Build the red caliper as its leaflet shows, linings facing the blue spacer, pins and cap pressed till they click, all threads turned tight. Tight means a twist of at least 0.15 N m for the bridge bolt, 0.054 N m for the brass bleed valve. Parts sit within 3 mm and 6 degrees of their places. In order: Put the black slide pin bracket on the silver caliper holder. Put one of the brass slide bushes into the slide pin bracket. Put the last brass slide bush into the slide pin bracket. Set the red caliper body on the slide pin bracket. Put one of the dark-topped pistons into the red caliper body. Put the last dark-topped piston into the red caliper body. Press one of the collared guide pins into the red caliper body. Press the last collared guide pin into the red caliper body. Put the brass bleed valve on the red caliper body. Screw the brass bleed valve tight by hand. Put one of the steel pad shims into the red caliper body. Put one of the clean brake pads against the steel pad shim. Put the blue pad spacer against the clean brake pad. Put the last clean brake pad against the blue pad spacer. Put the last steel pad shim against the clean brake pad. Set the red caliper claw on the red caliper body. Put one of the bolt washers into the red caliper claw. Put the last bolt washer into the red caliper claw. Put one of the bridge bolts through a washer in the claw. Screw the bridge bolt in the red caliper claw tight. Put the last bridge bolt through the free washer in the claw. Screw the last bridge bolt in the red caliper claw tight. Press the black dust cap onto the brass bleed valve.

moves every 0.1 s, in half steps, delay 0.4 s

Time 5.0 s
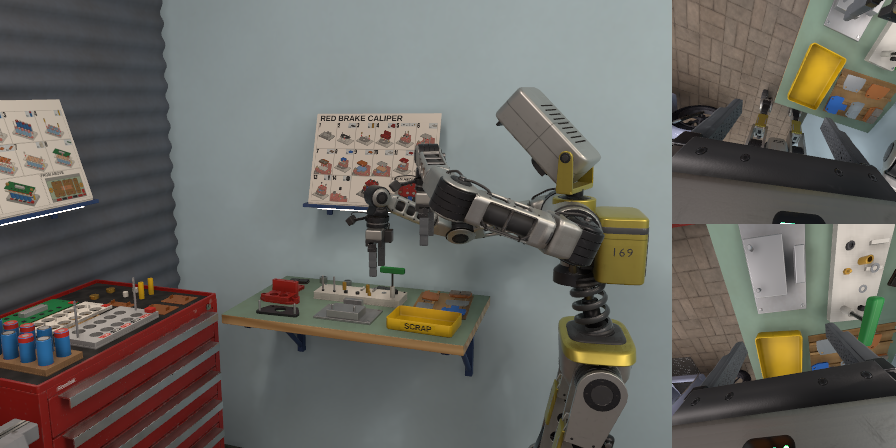C512 R528631703500600500526500596110e591604724 L557598658500600500526500597110e561559588

hold
B497500506
B491500521
B483499538
R501498494 L503498495 B478499549
B477499548
B483500537
R498500504 B492500518
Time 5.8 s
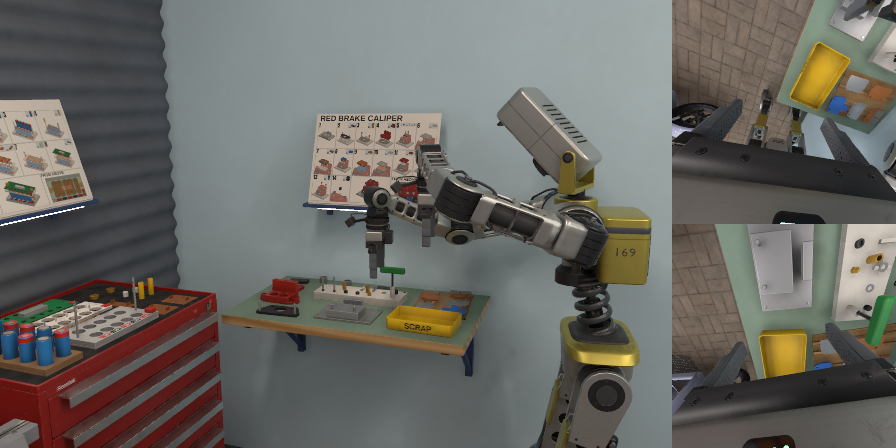C512 R528631698500600500522500597110e591604722 L559598654500600500522500598110e564559585

R497502505 B499500505
L495502504 B500500500
B499500502
R503498499 B498500505
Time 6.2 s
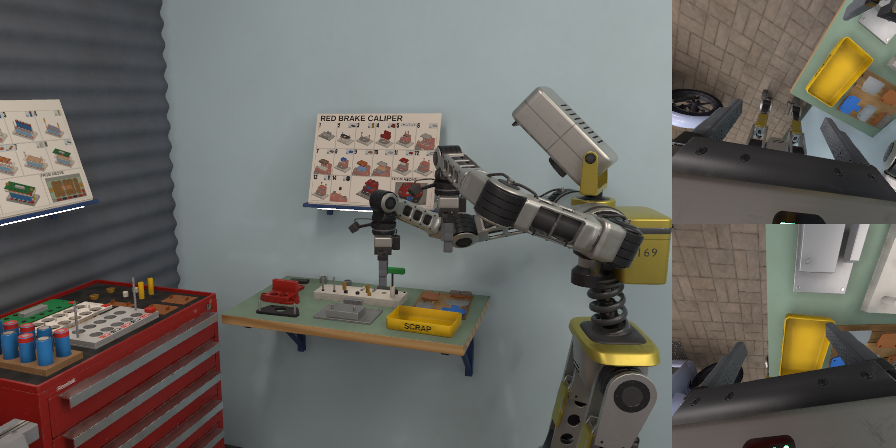C512 R531630678500600500510500600110e589603710 L568598639500600500510500600110e582559571

B497500507
B496500508
B495500510
B495500511
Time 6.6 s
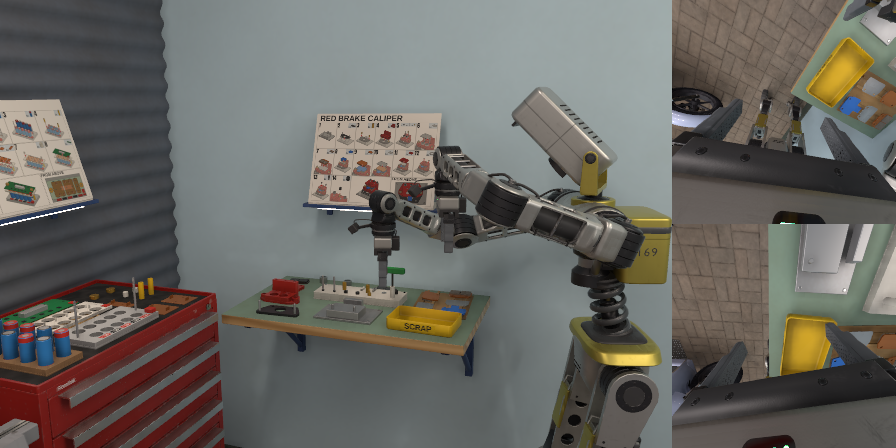C512 R531631678500600500509500600110e589603710 L568598639500600500509500600110e583559570

B495500512
B494500513
B493500515
B493500515
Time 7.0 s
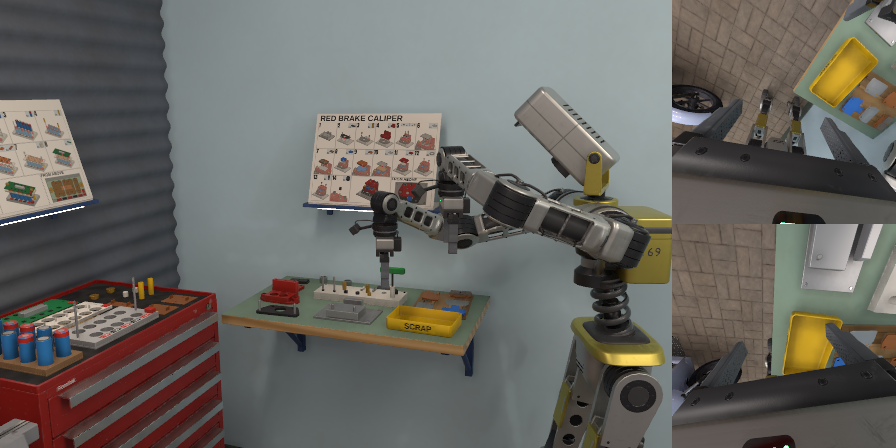C512 R532631674500600500507500600110e589604707 L569598636500600500506500600110e587559568

B493500516
B493499517
B492499517
B492500517
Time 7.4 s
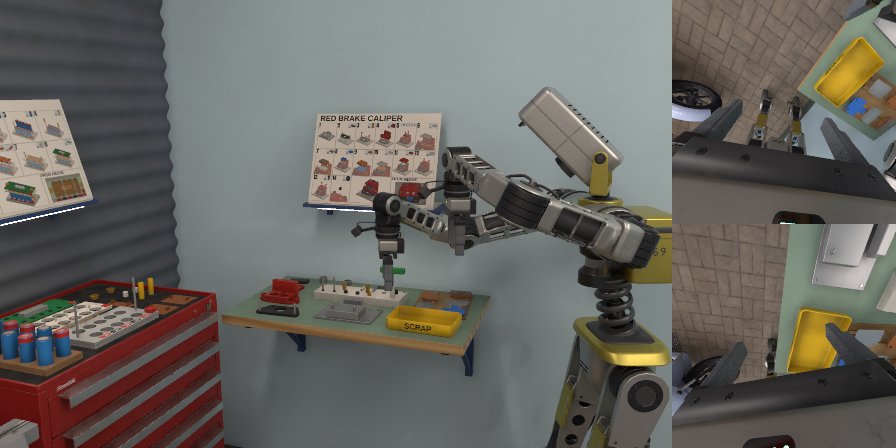C512 R533631668500600500502500600110e589604704 L573598632500600500502500600110e593559564

B492500518
B492500518
B492500518
B492500518
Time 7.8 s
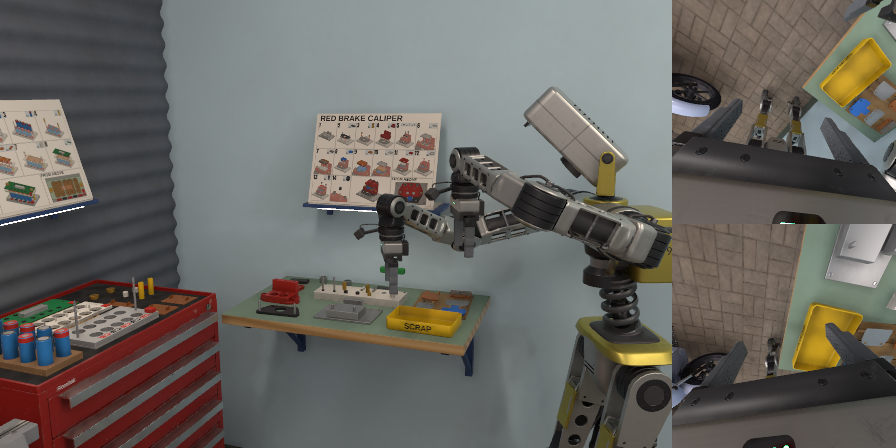C512 R535631661500600500497500600110e590604700 L576598627500600500497500600110e600559561

B492500518
B492500517
B492500517
B493500516
